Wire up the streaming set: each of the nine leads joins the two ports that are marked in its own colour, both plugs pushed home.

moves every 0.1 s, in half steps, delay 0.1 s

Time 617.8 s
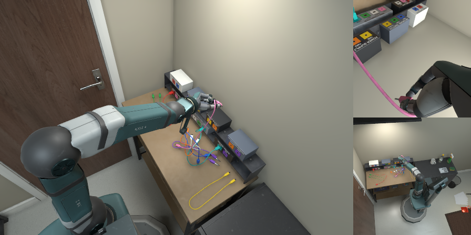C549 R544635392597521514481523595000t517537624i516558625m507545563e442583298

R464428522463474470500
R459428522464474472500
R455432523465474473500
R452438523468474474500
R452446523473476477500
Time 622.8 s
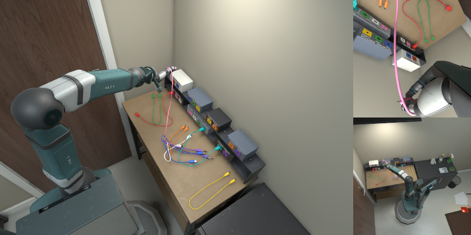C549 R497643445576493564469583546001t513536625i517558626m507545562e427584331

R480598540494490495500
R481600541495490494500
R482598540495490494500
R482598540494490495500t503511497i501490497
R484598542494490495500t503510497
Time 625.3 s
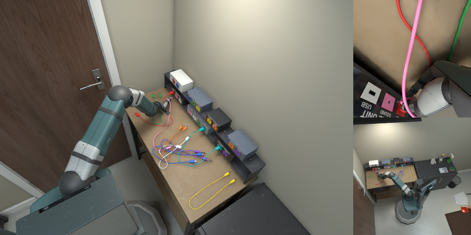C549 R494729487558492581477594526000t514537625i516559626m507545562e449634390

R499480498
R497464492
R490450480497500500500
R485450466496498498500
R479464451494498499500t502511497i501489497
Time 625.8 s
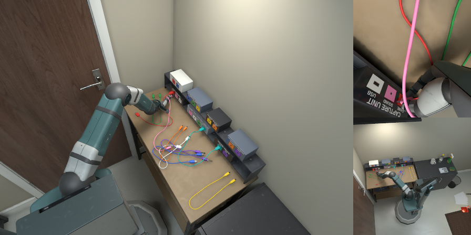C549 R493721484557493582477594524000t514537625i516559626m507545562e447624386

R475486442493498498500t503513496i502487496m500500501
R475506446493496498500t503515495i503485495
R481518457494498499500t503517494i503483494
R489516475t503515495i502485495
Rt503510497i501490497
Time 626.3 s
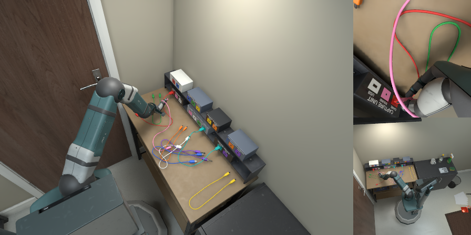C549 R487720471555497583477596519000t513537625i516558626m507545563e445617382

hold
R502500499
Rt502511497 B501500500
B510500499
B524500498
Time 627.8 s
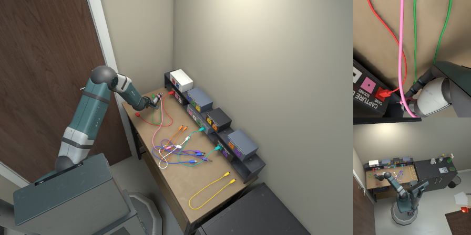C549 R478721486557497582478596519000t514537625i516559626m507545563e435618398

R515514486504504499500
R529528478509508498500
R542530486509508498500
R549528498506508498500
R546522508504506499500
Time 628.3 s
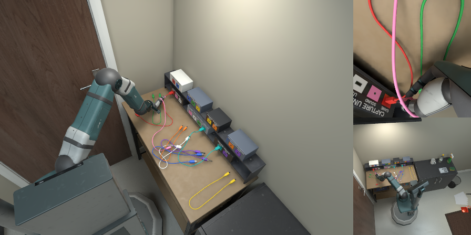C549 R487727483561491579480595526000t514537625i516559626m507545563e441624400

R540516513503506500500
R532510513502504499500
R524508512
R513504508500502500500
R504500502
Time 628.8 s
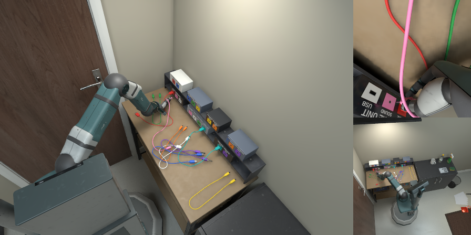C549 R494729487564490577482594528000t514537625i516559626m507545563e444629402

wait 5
R502500499
hold
hold
hold
R501500502
R504498505497500500500
R505498504
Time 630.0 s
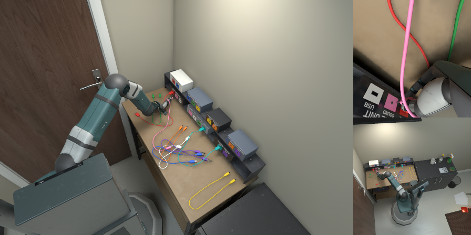C549 R495729487564490576482594528000t514537625i516559626m507545563e444629402

R505500504497500500500
R506500505497500500500
R506500505496500498500
R508500504
R508500504
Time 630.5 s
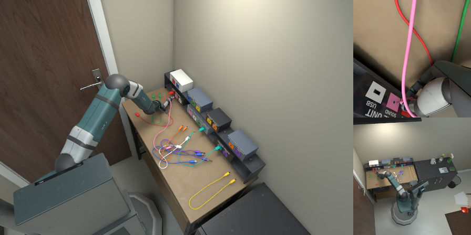C549 R497729488563492577482595525000t514537625i516559626m507545563e445630402

R506500505499500498500
R506498505
R508498504497500500500
R508500504
R508500507
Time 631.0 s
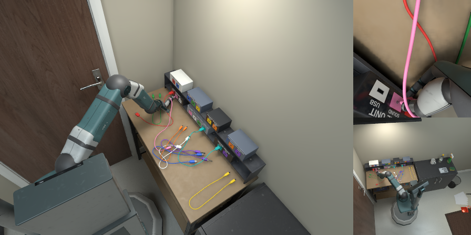C549 R499729489563493577483596523000t513537625i516559626m507545563e445630402

R508500507499500498500t503513496i502487496
R509498506t503515495i502486495
Rt503516494i502484494
Rt504518494i503482493
Rt504520493i503480492
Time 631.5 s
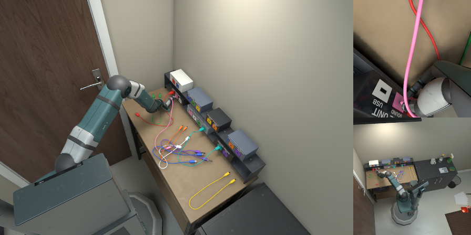C549 R500729490563493577483596522000t513537625i516558626m507545563e446631402

hold
hold
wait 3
Rt506527489i505474488
R504498505t506528488i506473487
R505498506
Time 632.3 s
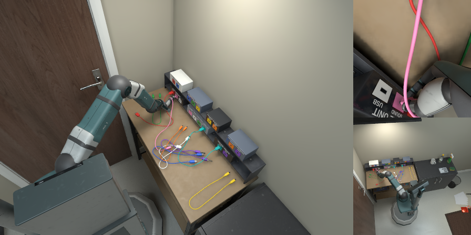C549 R500729490563493577483596522000t512537624i516558626m507545563e446631402

Rt506528488i505472487
R506496505
R508496507
R508496507
R508496507
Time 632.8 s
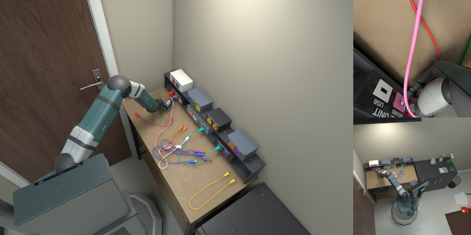C549 R500729490563493577483596522000t511538624i517557626m507545563e446631402

R509496508
R509496508
R510496510
hold
R509496508
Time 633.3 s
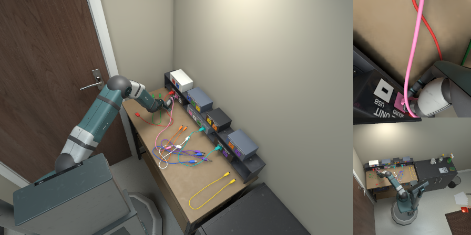C549 R501729490563494577483596522000t510538624i517557626m507545563e446631402

hold
hold
hold
R504496505
R500496503i504474487
R498496501t506520492i502481491m500500502
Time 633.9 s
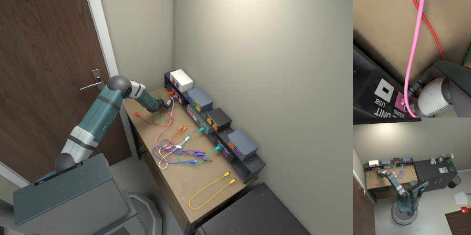C549 R501729490563493577483596522000t510538624i517557626m507545563e446631402

R500496500t505503498i500497497m500499503
Rt505492500i500507500m499499509
R499498496t504490500i499509500m500499506
R496500488t503490500i499508500m500500503
R493502478500502500500t502492500i499504500m500500502
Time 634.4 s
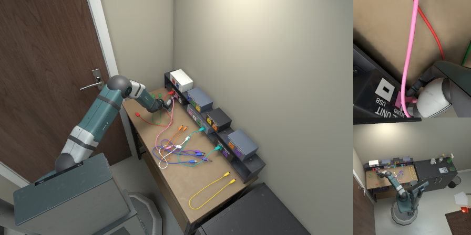C549 R501729489563493577484596522010t515530624i515565625m507544571e446630402

R489502458i500501500
R483498440501504502500t500499500i500501500m500500504
R471486439506508511500t500508499i501495499m500500502
R461472445511514524500t499502500i500499500m500500502
R460468447516522535500t500508498i501492498m500500499
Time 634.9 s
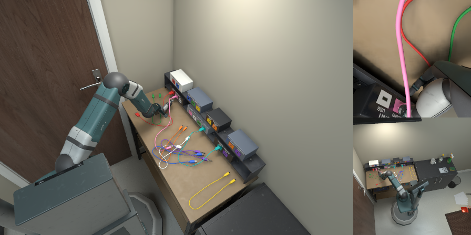C549 R494725474570497571474592530009t516530624i516565625m507544574e444621397

R467470447521528544500t499498501i499502501m500500501
R475474451523534550500t501507498i501493498m500500499
R479476453524536552500t501514496i502486496m500500497
R482476453524538552500t500496501i500502501m500500501
R486478455523540550500
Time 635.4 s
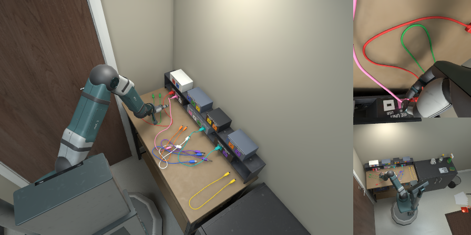C549 R488720461585519549453568557000t516539621i517555623m507544572e438608388

R489480456523540550500t499489503i498511503m500500502
R491482459523542550500
R493484460525542549500
R495484461523544548500
R497486460523544548500
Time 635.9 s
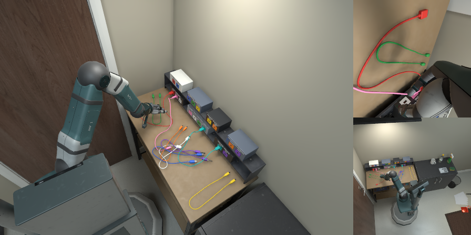C549 R486716447581555520461526588011t515528624i515565626m507544574e435600378

R497486460524544545500
R498488461524546545500
R500490460524546545500
R503490460525548544500
R503490460525548544500
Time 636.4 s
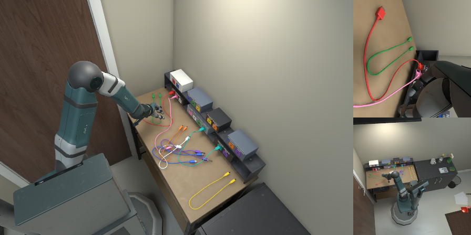C549 R484714436557582505499494600011t515528624i515565626m507544574e433594370

R503492460526548541500
R503494460526548541500
R504496462526550541500
R505498461527550540500
R504500459528550537500
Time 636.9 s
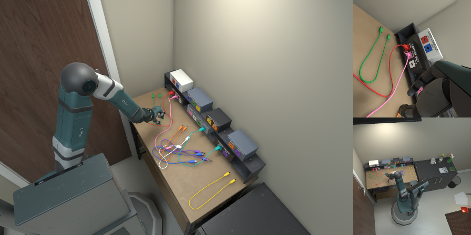C549 R484714425525596509548479585011t515528624i515565626m507544574e433591363

R504500459528550537500
R504504459528550537500
R504506459528550537500
R503508460528548534500
R504510462526546531500
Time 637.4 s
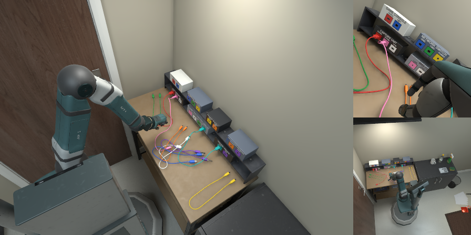C549 R483715417502596527584484552011t515528624i515565626m507544574e433590358

R503514468523542528500
R502516473521536524500
R506516481516530518500
R504512489510516510500
hold
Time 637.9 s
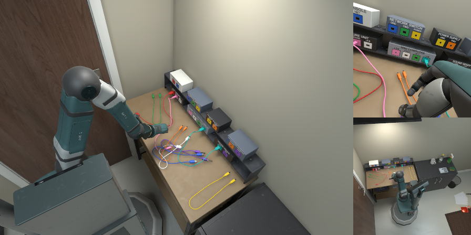C549 R484718411494590544597495522011t515528624i515565626m507544574e437591359

R500500497500500500500
hold
hold
R494522502498498501500
R484544502497496502500
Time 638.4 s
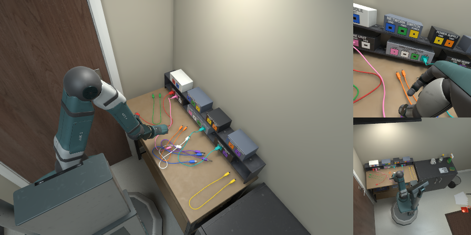C549 R483720411494590543597496523011t515528624i515565626m507544574e438592360

R480556500496496505500
R479558498
R480556497497498502500
R484548499497496502500
R490538500
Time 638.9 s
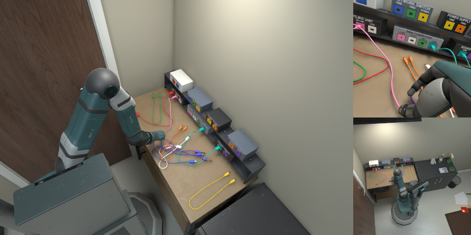C549 R478736411490591540597500526011t515528624i515565626m507544574e448601371

R494530499
R497522500
R500516500
hold
Rt499505500i500495500
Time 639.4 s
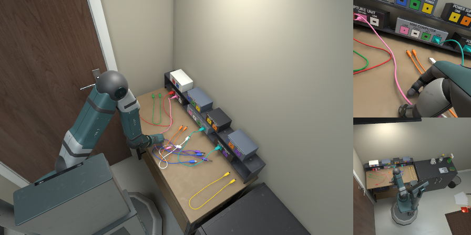C549 R477740411490591540597500526011t516528624i515565626m507544574e451605375

hold
Ri501494500
R501506502t500506500i501494500
Rt500506500i501494500
Rt499506500i500494500
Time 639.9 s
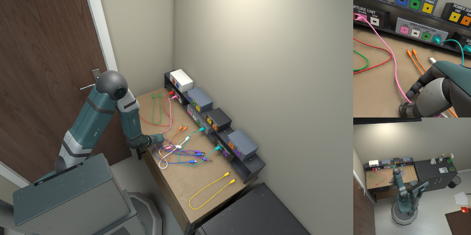C549 R477740411489591540597500526003t516533625i516557626m507544574e451605375

Rt499507499i501494499
Rt499507499
Rt499507499i501495499
Rt498507499
Rt498507499i500497499
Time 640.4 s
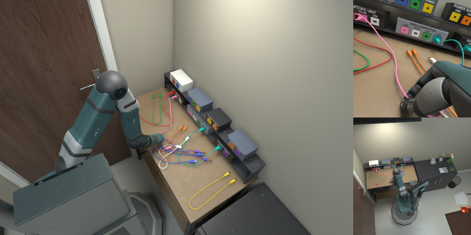C549 R477740411489591540597500526000t517538625i517550625m507544574e451605375

Rt498508499i500496499
Rt498508499
R501504502t498508499
R495504514500496500500t498506498i500498499
R486502525500492500500t499510496i501492497m500500499
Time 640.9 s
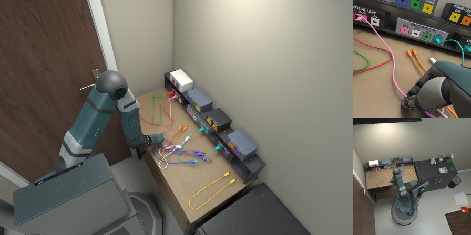C549 R476739412489591540596500527000t516542626i517552626m507544574e451605375

R478500537500488500500t500514494i502487495m500500497
R470498543500486500500t501515494i503485494
R467496545500486500500t500513495i502487495m500500497
R468496547500486500500t499509497i501491497m500500497
R466496548500486500500t499507498i500492498m500500497
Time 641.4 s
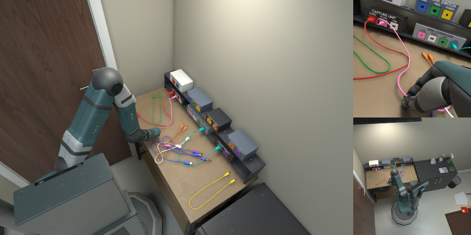C549 R469739423484591538592500539000t516542625i517552626m507544570e445605380

R465498546500484500500m500500497
R466498548502486499500m500500497
R466500548501486502500m500500497
R468502544501488502500t500509497
R470502540500488500500
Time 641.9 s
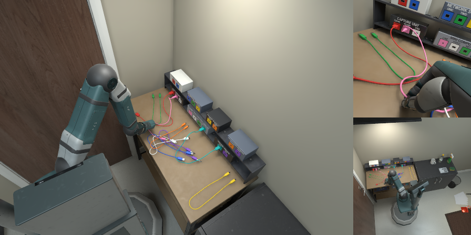C549 R460739435479591536586500550000t516541625i517551625m507544566e439606385

R476504531500490500500
R482506523500494500500
R490504513
Ri501492497
R498502501500500500500t500511497i501491497m500501499
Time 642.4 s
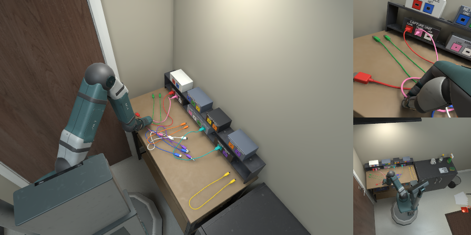C549 R456739440477591535584500555000t516541625i517551625m507544565e437607387

Rt500513496i502489496m500501498
Rt500515495i502488495
Ri503487495
R500500500t501516495i503485494m500500499
R503488500i502484494
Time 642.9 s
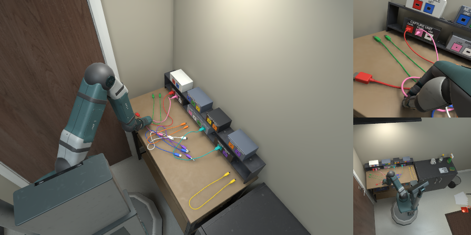C549 R456739440477591534584500555000t516543625i520551626m507545563e437607387

R503470500t500514495i499486494
R505454496499500498500t499509497i498490496
R509444496497500500500t500508497i500491497m500500501
R514440495494500499500
R518440494493498498500m500500502
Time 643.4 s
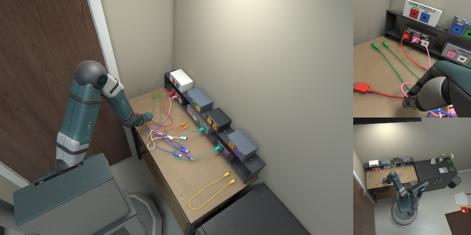C549 R458726439478592532584501555000t514542625i517551626m507545564e433598377

R520440493492498499500
R522440493492500499500
R522442493492500499500
R524442492492500499500
R524440492492498499500
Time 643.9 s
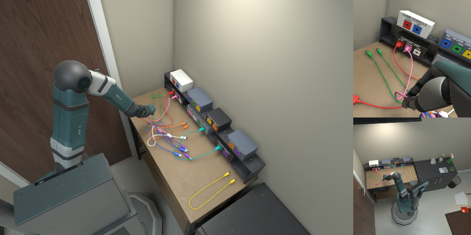C549 R464710437479595525583504555000t514541625i517551626m507545565e427589362

R521440492492498499500t501510497
R521442492493500500500t502511497i502490497
R520442493493500500500t502513496i502489496m500500499
R515446496494498499500t502514495i502487495m500500498
R510452497496498501500t502515495i502486495
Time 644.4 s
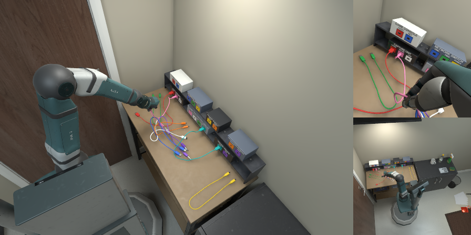C549 R469696435479596519583507556000t514542625i517551626m507545564e421585352

R508460497t502516494i503484494
R504470499
R503484500500500500500
R500494500
hold
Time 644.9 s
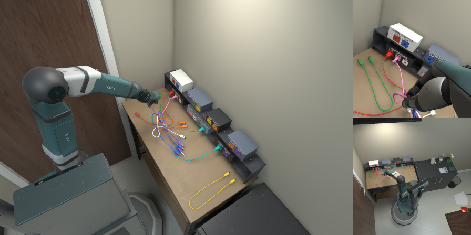C549 R470689435479596518583508556000t515542625i517551625m507545563e419584348

hold
hold
hold
hold
hold
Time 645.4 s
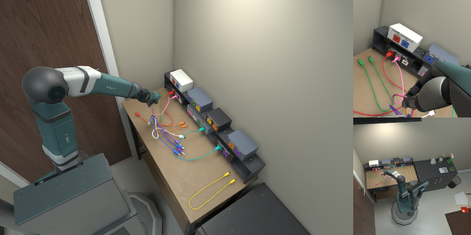C549 R470689435479596518583508556000t515542625i518551625m507545563e419584348

hold
hold
hold
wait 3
R502502499
R504514495
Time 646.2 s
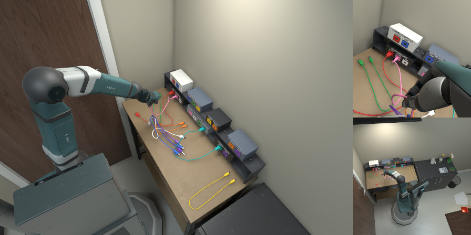C549 R470689435479596518583508556000t515542625i518551625m507545563e419584348

R506530491498502501500
R508542487498504501500
R508550484497504502500t502515495i502487495
R507552480495504504500t501510497i501491497
R510554477495506504500t501509497i500492497
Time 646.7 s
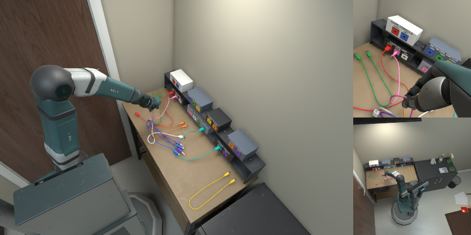C549 R471699431478596516584510553000t515542625i519550625m507545563e423586353

R512552476494506505500m500500501
R511550474492506506500t501510497m500500502
R509544476492504506500
R509538478494504505500
R507530482495504504500
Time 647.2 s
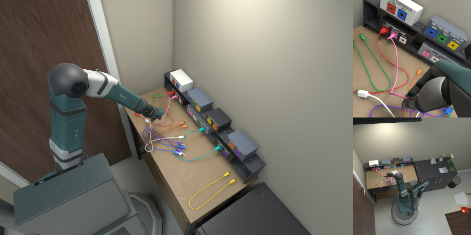C549 R474713424474596511586518548000t514541625i517550625m507545565e430589360

R506522485495504504500
R504512492
hold
hold
hold
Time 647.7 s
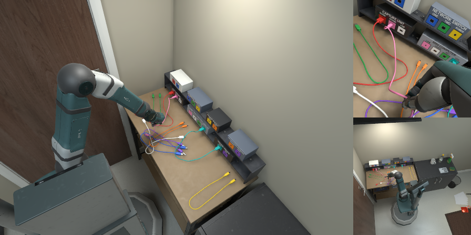C549 R474717423472596510587521546000t514541625i517550625m507545565e432590361

R514498492500504500500
R526496485500506500500
R537492482500510500500
R544488479500512500500
R546484478500512500500
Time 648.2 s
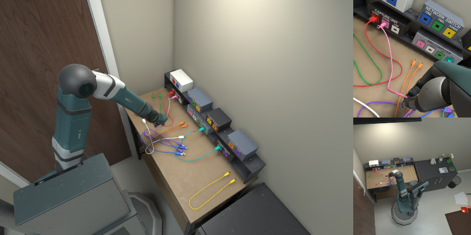C549 R480715420473596511589521540000t514541625i517550625m507545565e434590359

R544480479500510500500
R541474481500508500500
R538466487500508500500
R533460490500506500500
R525456496500504500500
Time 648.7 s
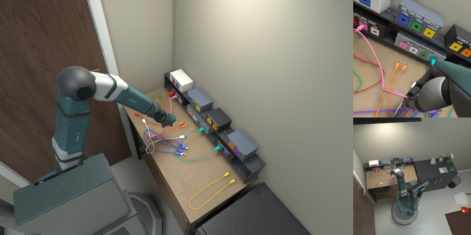C549 R491708416474596514592521532000t514541625i517550625m507545565e433589355

R516456501
R508458504
R504464505
R499472506500498500500
R498484504
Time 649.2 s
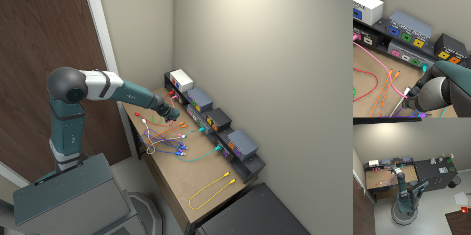C549 R494697416474596514593521531000t514541625i517550625m507545565e429587352

hold
hold
hold
hold
hold
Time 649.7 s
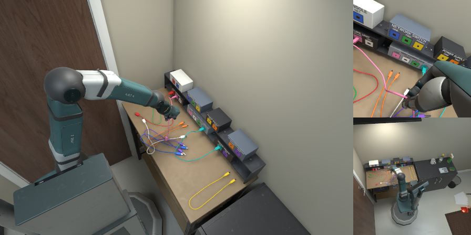C549 R494696417474596514593521532000t514541625i517550625m507545565e429587351

hold
hold
hold
hold
hold
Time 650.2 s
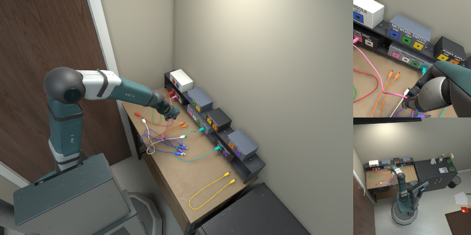C549 R494696417474596514593521532000t514541625i517550625m507545565e429587351

hold
hold
hold
hold
hold
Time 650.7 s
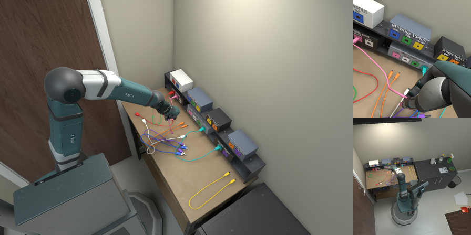C549 R494696417474596514593521532000t514541625i517550625m507545565e429587351

hold
hold
hold
hold
hold
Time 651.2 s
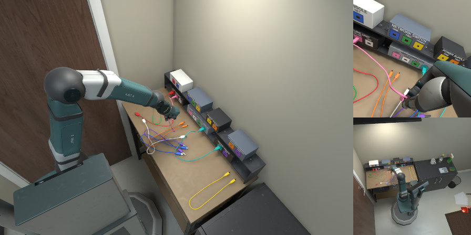C549 R494696417474596514593521532000t514541625i517550625m507545565e429587351

hold
hold
hold
hold
hold
